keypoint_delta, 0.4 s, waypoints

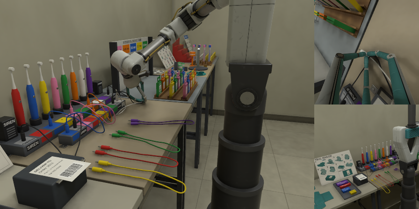R -82 375 1227, 25 79 56, -32 62 -72, 4, tips 0 -9 198, 7 3 198, -8 3 199. Base. Camera 391, 0 31 95, 100 1 0

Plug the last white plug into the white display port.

R515470499493502503493506495t500498500i501502501m499502501 B500500500
